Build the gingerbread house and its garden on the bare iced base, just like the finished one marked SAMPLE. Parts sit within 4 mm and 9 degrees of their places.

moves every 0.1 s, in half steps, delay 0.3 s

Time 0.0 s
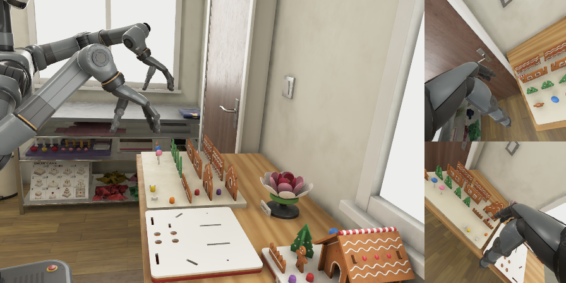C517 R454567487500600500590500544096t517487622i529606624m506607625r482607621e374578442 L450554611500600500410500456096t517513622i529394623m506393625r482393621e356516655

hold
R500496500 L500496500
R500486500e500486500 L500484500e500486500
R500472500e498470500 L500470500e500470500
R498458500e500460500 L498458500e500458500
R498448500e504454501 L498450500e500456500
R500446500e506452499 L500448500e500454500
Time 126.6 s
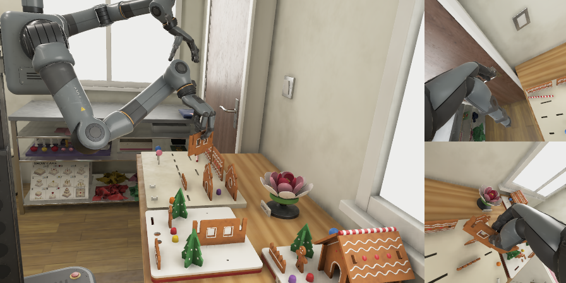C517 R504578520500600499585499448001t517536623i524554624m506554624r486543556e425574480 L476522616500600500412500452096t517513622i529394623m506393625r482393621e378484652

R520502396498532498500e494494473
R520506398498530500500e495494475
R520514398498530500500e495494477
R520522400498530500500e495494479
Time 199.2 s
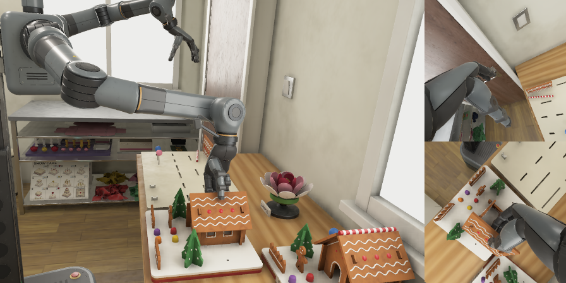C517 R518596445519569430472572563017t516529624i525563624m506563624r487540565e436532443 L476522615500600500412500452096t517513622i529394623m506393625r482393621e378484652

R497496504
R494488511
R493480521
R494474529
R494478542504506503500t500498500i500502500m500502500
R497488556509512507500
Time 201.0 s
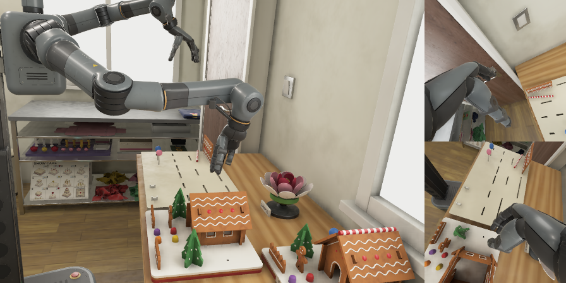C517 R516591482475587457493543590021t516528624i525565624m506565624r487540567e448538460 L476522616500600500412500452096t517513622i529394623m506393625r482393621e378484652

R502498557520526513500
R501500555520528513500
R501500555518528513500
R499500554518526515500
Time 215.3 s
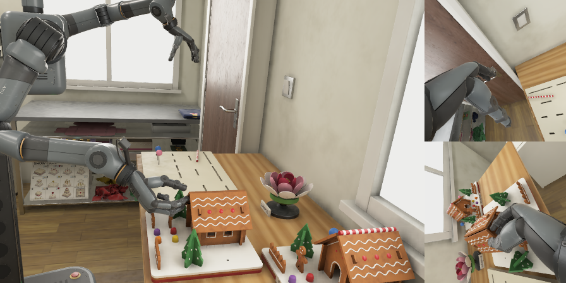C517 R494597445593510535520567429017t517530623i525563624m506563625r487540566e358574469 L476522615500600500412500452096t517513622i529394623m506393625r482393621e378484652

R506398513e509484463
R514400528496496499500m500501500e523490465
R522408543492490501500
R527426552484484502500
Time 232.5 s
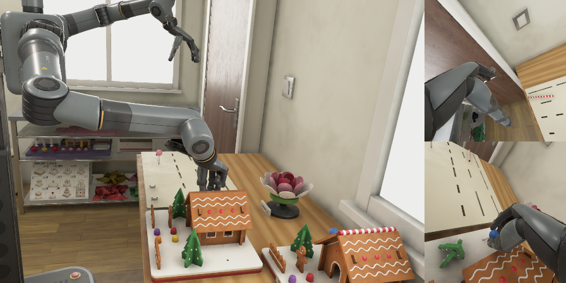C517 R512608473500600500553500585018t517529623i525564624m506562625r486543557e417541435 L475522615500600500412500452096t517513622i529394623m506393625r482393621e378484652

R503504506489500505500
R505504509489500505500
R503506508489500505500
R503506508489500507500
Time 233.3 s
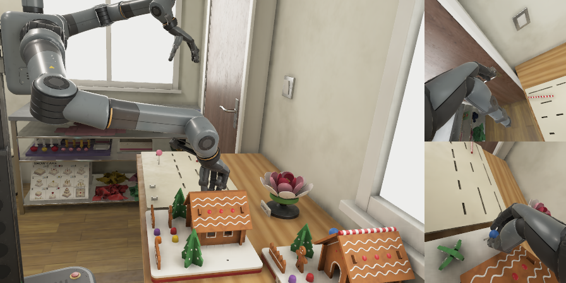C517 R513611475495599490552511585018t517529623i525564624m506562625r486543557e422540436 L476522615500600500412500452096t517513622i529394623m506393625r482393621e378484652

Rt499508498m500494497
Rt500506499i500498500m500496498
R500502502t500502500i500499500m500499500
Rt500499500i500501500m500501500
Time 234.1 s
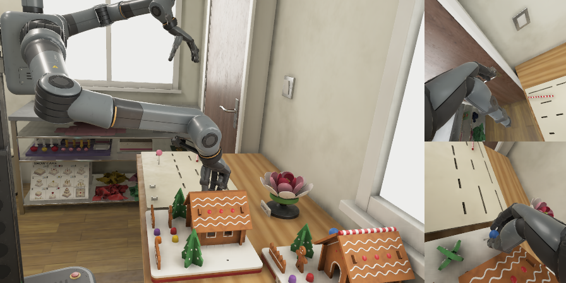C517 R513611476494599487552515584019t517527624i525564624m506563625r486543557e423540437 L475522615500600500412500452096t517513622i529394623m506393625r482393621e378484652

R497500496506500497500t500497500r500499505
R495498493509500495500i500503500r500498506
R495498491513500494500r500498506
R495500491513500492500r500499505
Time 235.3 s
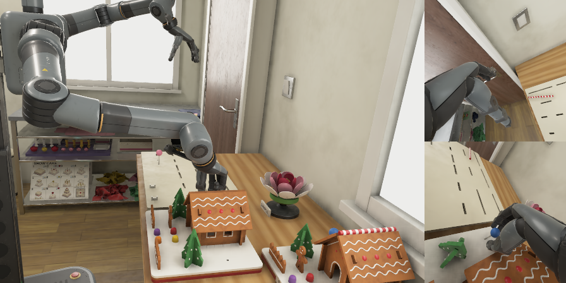C517 R512611473501600499553500585031t517523624i526570624m506570625r487540566e417542435 L476522615500600500412500452096t517513622i529394623m506393625r482393621e378484652

R496498497
R496500497
R497500496
hold
hold
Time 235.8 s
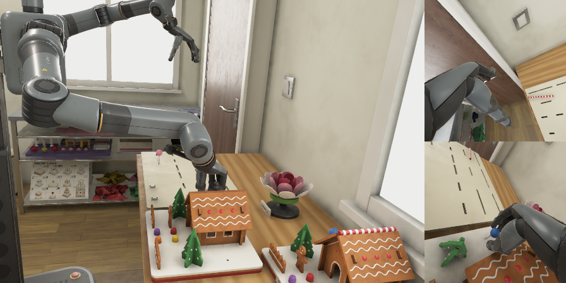C517 R512611473501600499553500585031t517523624i526570624m506570625r487540566e417542435 L476522615500600500412500452096t517513622i529394623m506393625r482393621e378484652

hold
R500500500
hold
Rt500497500i500503500m500503500
R498500500t500495500i500505500m500505500
Rm500504500
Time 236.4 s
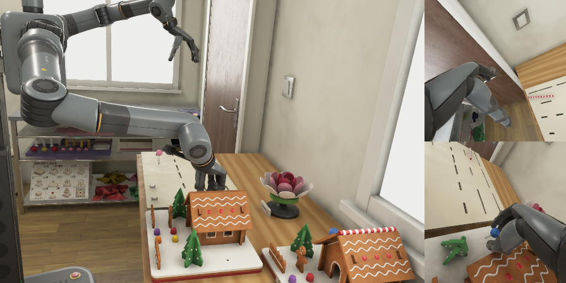C517 R511611472501600499553500585031t517523624i526570624m506570625r487540566e416542435 L476522615500600500412500452096t517513622i529394623m506393625r482393621e378484652

hold
R500498500
R500488500
R500478502
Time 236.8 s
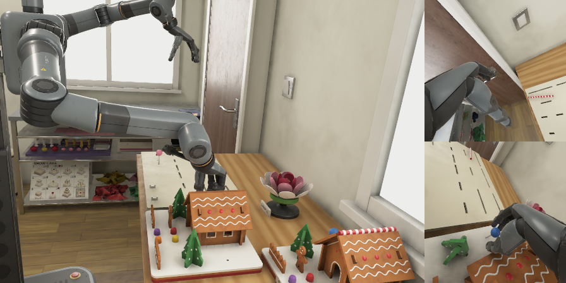C517 R511611472501600499553500585039t517519624i526575624m506575625r487540566e416542434 L476522615500600500412500452096t517513622i529394623m506393625r482393621e378484652

R500474502
R500476500
R500484500
hold
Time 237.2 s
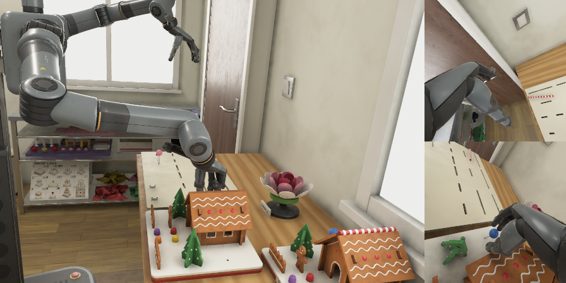C517 R511609473501600499552500585040t517518624i526575624m506575625r487540566e416541434 L476522615500600500412500452096t517513622i529394623m506393625r482393621e378484652

R502496500
hold
hold
hold
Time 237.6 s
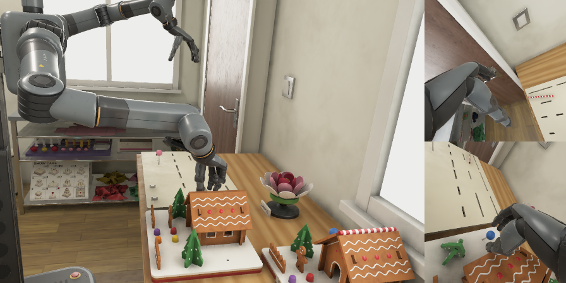C517 R511605473501600499553500585040t517518624i526575624m506575625r487540566e416540433 L475522615500600500412500452096t517513622i529394623m506393625r482393621e378484652

hold
hold
R498490502
R499478504
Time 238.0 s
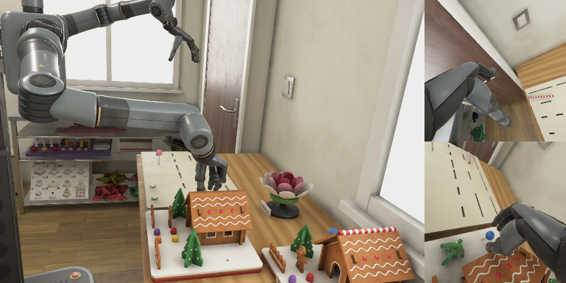C517 R512605473501600499553500585040t517518624i526575624m506575625r487540566e416539433 L476522615500600500412500452096t517513622i529394623m506393625r482393621e378484652

R503476521500502500500e504486497
R507482541500506500500e510488499
R509488570500510500500
R508490590500516500500t500501500i500499500m500499500
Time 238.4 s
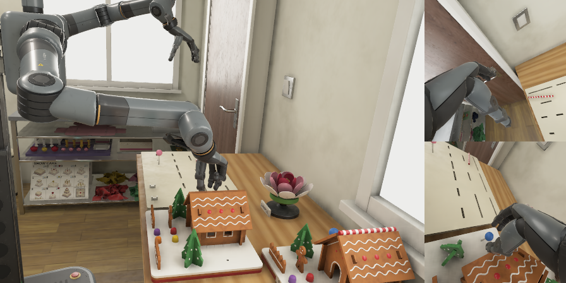C517 R511603473501600499553500585040t517518624i526575624m506575625r487540566e416539433 L476522615500600500412500452096t517513622i529394623m506393625r482393621e378484652

R505492600500520500500
R498496603500520498500
R492498604502520498500
R486498603502520500500
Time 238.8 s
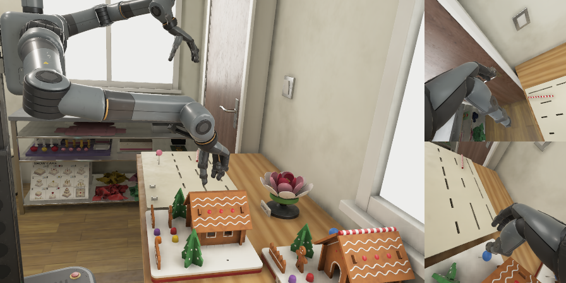C517 R513600484501600499557500582040t517518624i526575624m506575625r487540566e419537434 L475522615500600500412500452096t517513622i529394623m506393625r482393621e378484652

R478498602502520500500
R472500601500520498500
R465500598500520498500
R455500593500522500500
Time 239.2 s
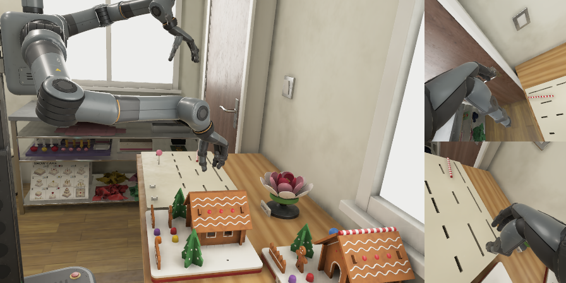C517 R512599509500600499571500571038t517519624i526574624m506574625r487540566e424543439 L475522615500600500412500452096t517513622i529394623m506393625r482393621e378484652

R448502588500522500500
R440502583502520500500
R433502578502520500500
R428504573500520500500
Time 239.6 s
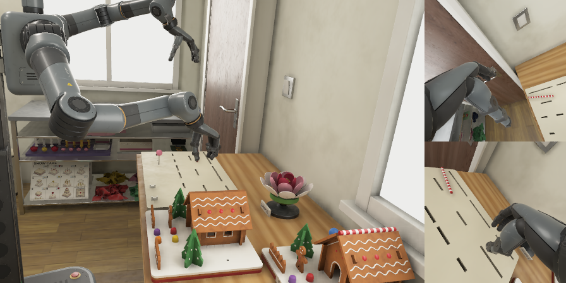C517 R506599529501600499579500561038t517519624i526574624m506574625r487540566e426554449 L476522615500600500412500452096t517513622i529394623m506393625r482393621e378484652

R422506568500520500500
R419504564500520500500
R415506559500520500500
R414508551500518500500
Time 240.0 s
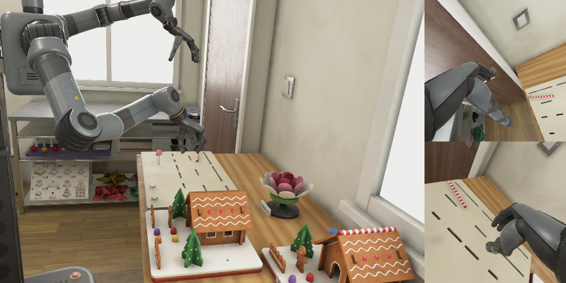C517 R491600549500600500589500545038t517519624i526574624m506574625r487540566e425565459 L476522615500600500412500452096t517513622i529394623m506393625r482393621e378484652

R420510542500516500500
R429512533500512500500
R451512522500508500500
R470512512
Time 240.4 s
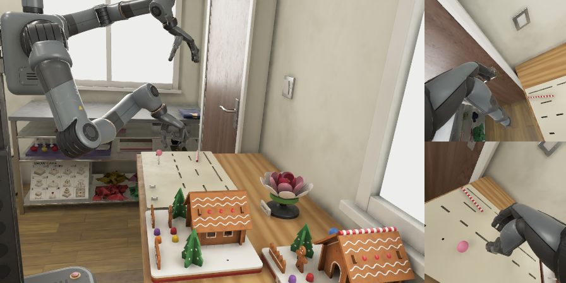C517 R473602562501600500595500531038t517519624i526574624m506574625r487540566e420573471 L476522616500600500412500452096t517513622i529394623m506393625r482393621e378484652

R487508504
hold
R500500500
hold
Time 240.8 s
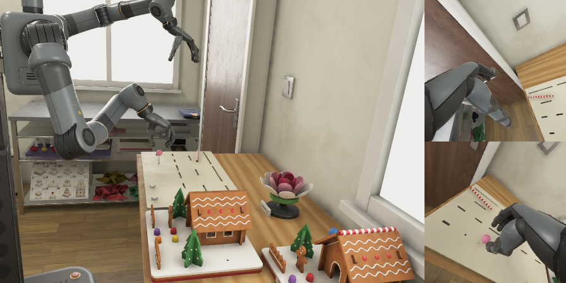C517 R462604567501600500597499525038t517519624i526574624m506574625r487540566e415577476 L475522616500600500412500452096t517513622i529394623m506393625r482393621e378484652

hold
R502508500
R502518500498502502500
R502526500e502496498
R502530500500500502500t500503500i500498500m500497500
R500526500t500505500i500496500m500495500
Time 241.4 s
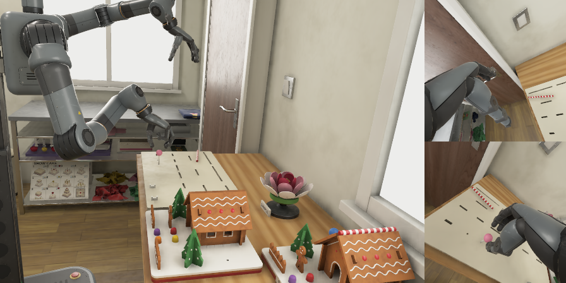C517 R461605568501600500597499525038t517519624i526574624m506574625r487540566e415577476 L475522615500600500412500452096t517513622i529394623m506393625r482393621e378484652

R498518500t500505500m500495500
R500508500t500504500i500496500m500495500
Rt500504500i500496500m500495500
R500500500t500504500i500496500m500495500
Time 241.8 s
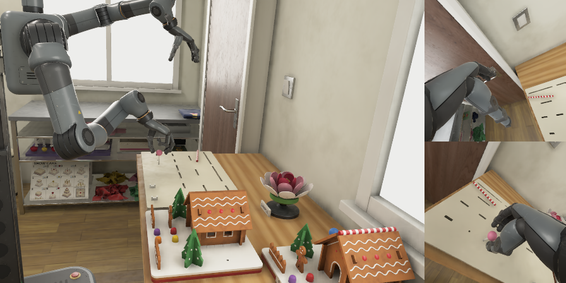C517 R461611568499600499597501524034t517522624i526573624m506571625r487540566e415577475 L476522616500600500412500452096t517513622i529394623m506393625r482393621e378484652

Rt500504500i500496500m500495500
Rt500504500i500496500m500495500
Rt500499500i500496501m500499500
Ri500496500
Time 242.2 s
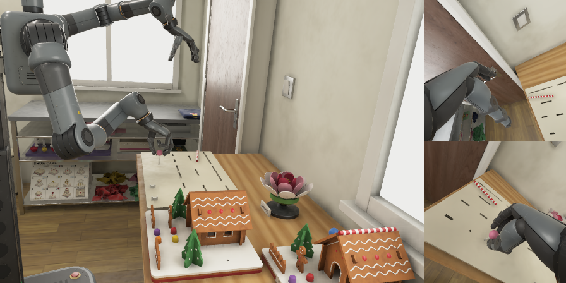C517 R461612568499600499597501524023t517526624i525568624m506565625r487540566e414577475 L475522616500600500412500452096t517513622i529394623m506393625r482393621e378484652

Ri500495500
Rt500503499i500498499m500498499
Rt501508498i500498499m500497498r500500499
Rm500497499r500500497
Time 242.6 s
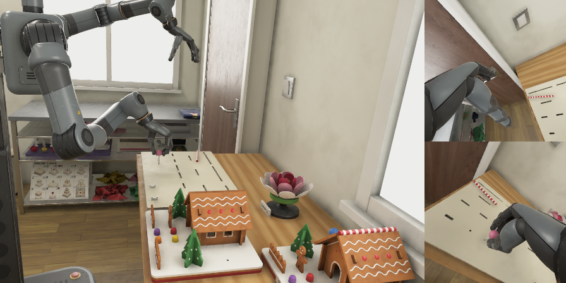C517 R461612568499600499597501524021t517526624i525563625m506563625r487540566e414577475 L475522615500600500412500452096t517513622i529394623m506393625r482393621e378484652

hold
R500498500t501507499i500496499m500497499r500500497
R500490500r500500497
R500478500m500496499r500500497
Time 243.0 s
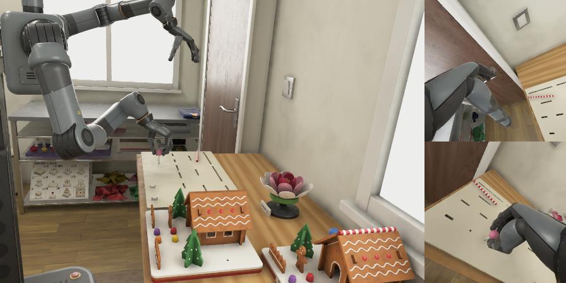C517 R461612568499600499597501524019t517527623i525563624m506562624r487540565e414577475 L476522615500600500412500452096t517513622i529394623m506393625r482393621e378484652

R504466497r500500497
R511456493500502500500
R535448480500506500500
R561442468500508500500m500497499r500501499
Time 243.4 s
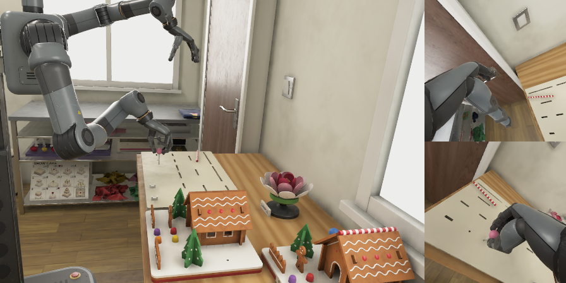C517 R461610568499600499597501524018t517528624i525562624m506562624r487540561e415577476 L476522615500600500412500452096t517513622i529394623m506393625r482393621e378484652

R577450456500510500500e532484488
R584460447500512500500e531480482
R589468441498512498500r500501499
R587474439498512498500t500508498
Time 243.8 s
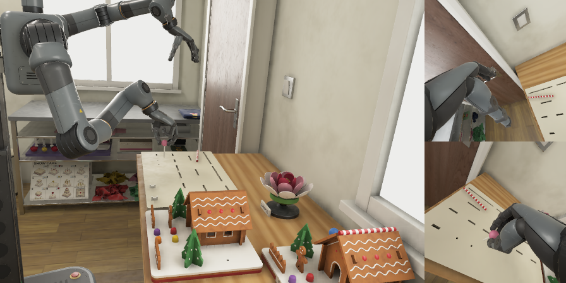C517 R468599564499600499598501521018t517527624i525562624m506562625r487540559e418576476 L475522616500600500412500452096t517513622i529394623m506393625r482393621e378484652

R583480437500512500500t500509498m500496498r500501499
R582482432500512500500t500510498r500501499
R579482426500514498500i500496499r500501499
R575482423500514498500e514478474
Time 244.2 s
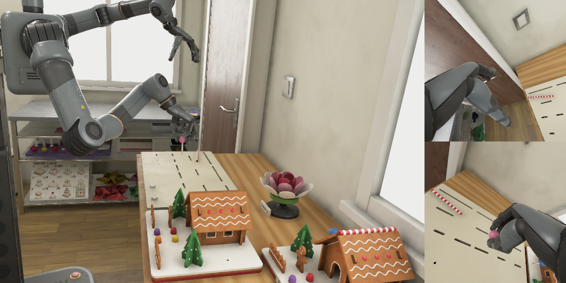C517 R485592553499600499599501513018t517527624i525562624m506562625r487542558e423572472 L476522615500600500412500452096t517513622i529394623m506393625r482393621e378484652

R571482421500512498500r500500499
R568480416500512498500
R562482413498512500500t501509498
R558482411498512500500m500495498
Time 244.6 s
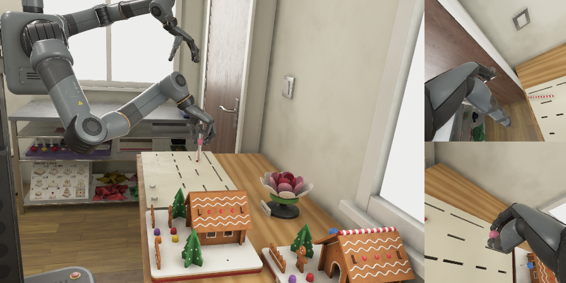C517 R504588535499600500600501502018t516528624i525562624m506562624r486543557e426568467 L476522616500600500412500452096t517513622i529394623m506393625r482393621e378484652

R553480408500514498500t501510498
R547480403500514498500
R542482401500512500500e500478468
R536482400498512500500
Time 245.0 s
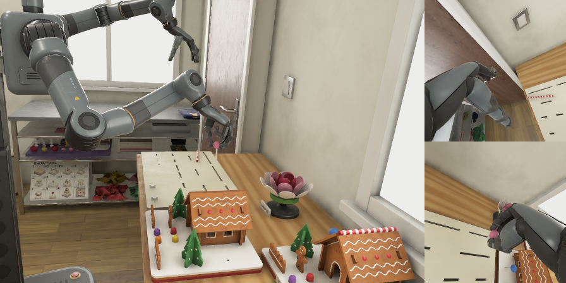C517 R517584518499600499600501494018t516528624i525562624m506562624r486543557e428563462 L476522615500600500412500452096t517513622i529394623m506393625r482393621e378484652

R530482397498512500500
R524480396500512500500
R518480395500514498500t501509498
R512482393498514498500
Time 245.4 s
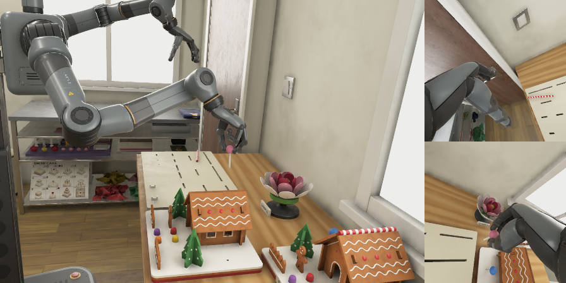C517 R527580494499600500599501484017t516528624i525562624m506562624r486543556e428559455 L476522615500600500412500452096t517513622i529394623m506393625r482393621e378485652

R508482392498512500500
R504484394500512500500
R498488393500512500500t502510497
R492496392498514500500e479484473
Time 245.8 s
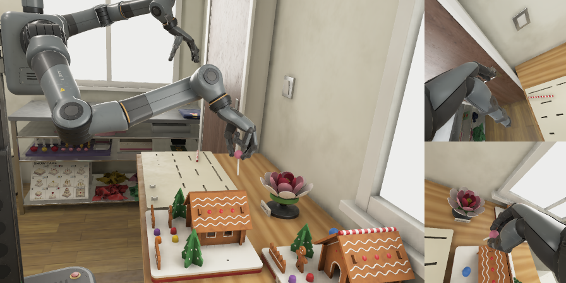C517 R531575471500600500597500474018t516528624i525562624m506562624r486543556e426556450 L476522615500600500412500452096t517513622i529394623m506393625r482393621e378484652

R490508394498514500500
R486522397500512500500
R484544407500512500500t500508498m500496499
R485564419498512500500t500509498
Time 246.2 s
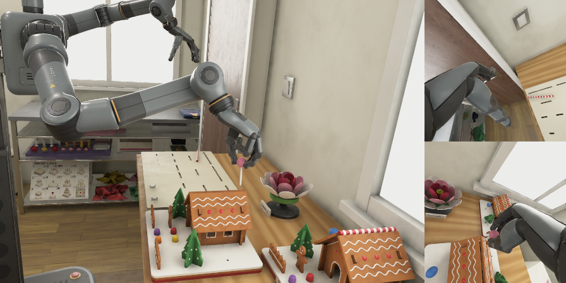C517 R531573447500600500594500465017t517528624i525562625m506562624r486543556e422552444 L476522615500600500412500452096t517513622i529394623m506393625r482393621e378484652

R488582438498512500500
R492592457500512498500m500495498
R493588477500508500500
R495572491498506500500
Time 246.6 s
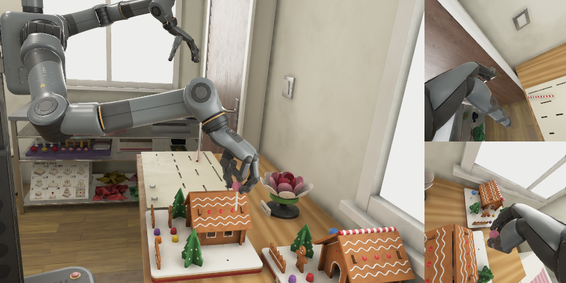C517 R527582426499600500590501457018t517528623i525562625m506562625r486543556e417553442 L475522615500600500412500452096t517513622i529394623m506393625r482393621e378484652

R498546498t501508498
R500526500t501507499i500497500m500497499
R500516500r500500501
R500512502i500497499
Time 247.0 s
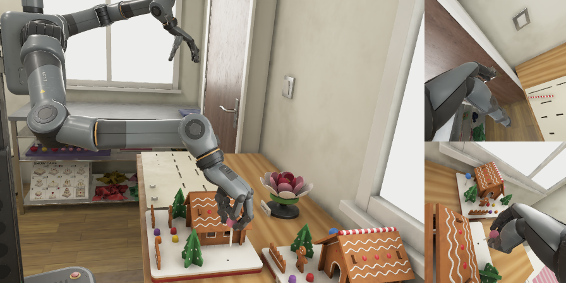C517 R526601420499600500587501451017t517528623i525562624m506562624r486543556e415558445 L476522615500600500412500452096t517513622i529394623m506393625r482393621e378484652

hold
R500500500
hold
hold
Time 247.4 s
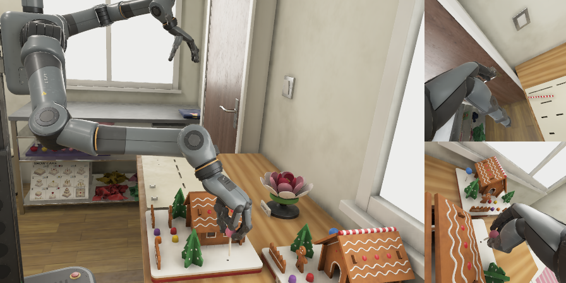C517 R526605420500600500587500450018t517528624i525562625m506562624r486543557e415559446 L475522615500600500412500452096t517513622i529394623m506393625r482393621e378484652

hold
R498500500
R496502501
R496504503502500502500
R496504503
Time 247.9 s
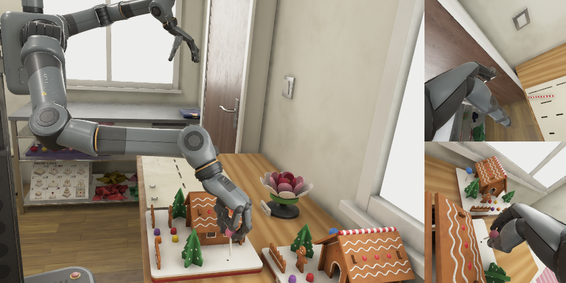C517 R526605420500600499587500450018t517528624i525562625m506562624r486543557e415559446 L476522615500600500412500452096t517513622i529394623m506393625r482393621e378484652

R496504501
hold
R500504500
R500506500
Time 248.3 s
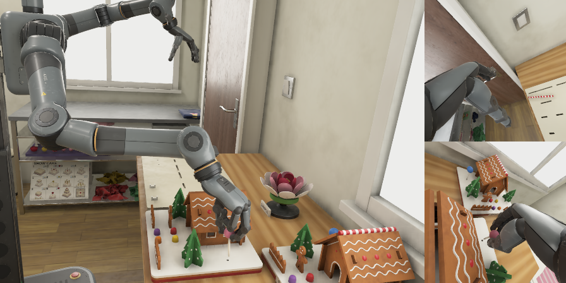C517 R525606420499600500587501450018t517528624i525562625m506562624r486543557e415559446 L476522615500600500412500452096t517513622i529394623m506393625r482393621e378484652

R500506500
R500504500
R500504502
R498504502
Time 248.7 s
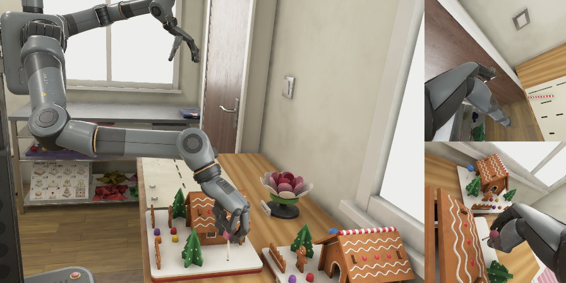C517 R525607420499600500587501450018t517528624i525562625m506562624r486543557e415560446 L476522615500600500412500452096t517513622i529394623m506393625r482393621e378484652

hold
R500502500
R500502500
R500504500
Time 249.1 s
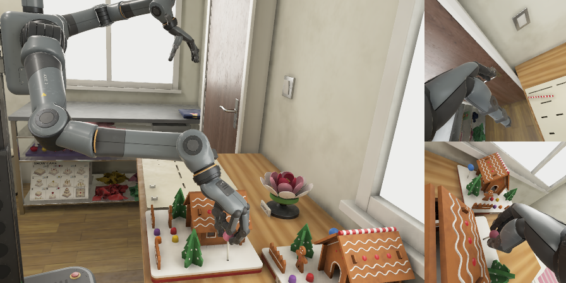C517 R524608420499600500587501450018t517528624i525562625m506562624r486543557e415560447 L476522615500600500412500452096t517513622i529394623m506393625r482393621e378484652

hold
R500502500
R500502500
hold
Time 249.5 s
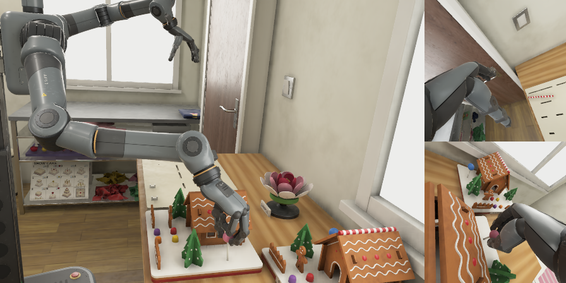C517 R524609420499600500587501450018t517528624i525562625m506562624r486543557e415560447 L476522615500600500412500452096t517513622i529394623m506393625r482393621e378484652

R502502500502500502500
R504504497505500509500
R507504495507500511500
R509502495507500511500
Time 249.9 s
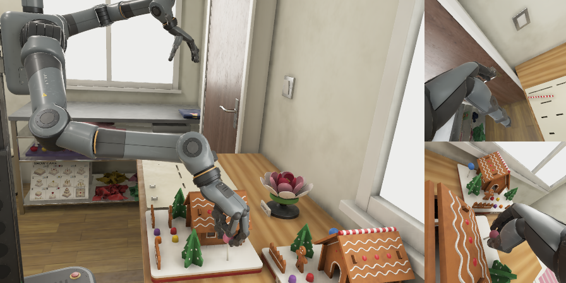C517 R524609420499600500587501450018t517528624i525562625m506562624r486543557e415560447 L476522615500600500412500452096t517513622i529394623m506393625r482393621e378484652

R509502495507500511500
R508502497506500513500
R506504497506500513500
R507504495507500511500
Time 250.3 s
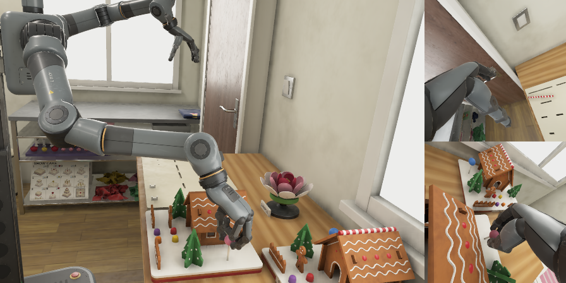C517 R526610420491599505586511451018t517528624i525562625m506562624r486543557e420558448 L476522615500600500412500452096t517513622i529394623m506393625r482393621e378484652

R505502495505500509500
R502500498
hold
hold
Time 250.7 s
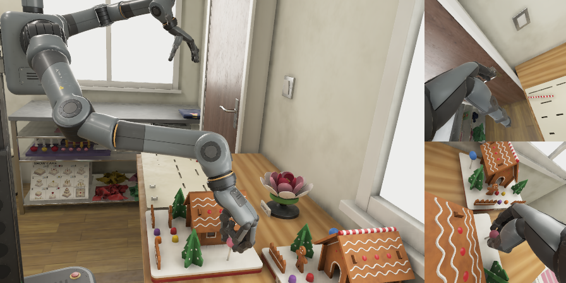C517 R527611419482598511585521452018t517528624i525562624m506562624r486543557e428554450 L476522615500600500412500452096t517513622i529394623m506393625r482393621e378484652

R500500500t500504499i500499500m500498499
R500502500t499500500i500499500m500499500
Rt500499500i500501500m500501500
Rt500498500i500502500m500502500
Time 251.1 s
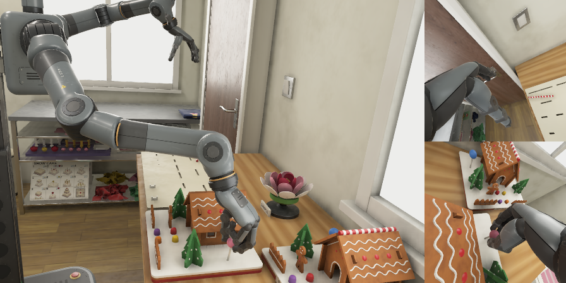C517 R527611419481598511585522452018t517528624i525562624m506562624r486543557e429553450 L475522615500600500412500452096t517513622i529394623m506393625r482393621e378484652

Rt501498500i500503500m500503500
Rt500497500i500503500m500503500
R496500503495500493500t500496500i501506500m500506500r500499503
R491498505492500485500t500498500r500499505
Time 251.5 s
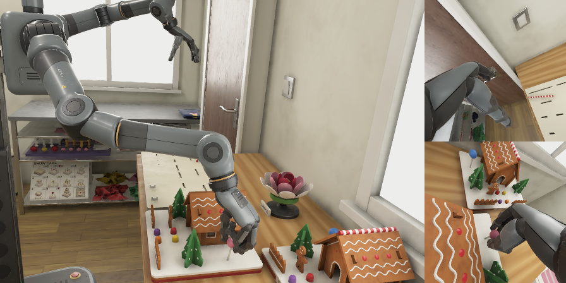C517 R527612419481598511585522452020t516526624i525563625m506563625r486543557e429553450 L476522615500600500412500452096t517513622i529394623m506393625r482393621e378484652

R487500504491500481500m500504500r500499505
R489498505491500481500r500499505e450518483
R491500505492500485500r500499504
R494500503493500489500r500499503
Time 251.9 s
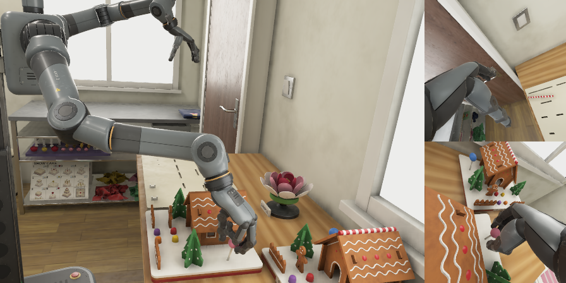C517 R526612419488599507586514451030t517523624i526570625m506569625r487542561e425556449 L476522616500600500412500452096t517513622i529394623m506393625r482393621e378484652

R496500501497500494500
R498500502499500496500r500500501
hold
hold
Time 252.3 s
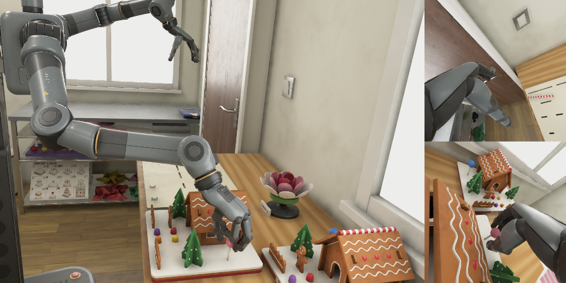C517 R525612420498600501587502450031t517523624i526570625m506571625r487540566e416559447 L475522615500600500412500452096t517513622i529394623m506393625r482393621e378484652

hold
R498500502
R496500503
R496500503
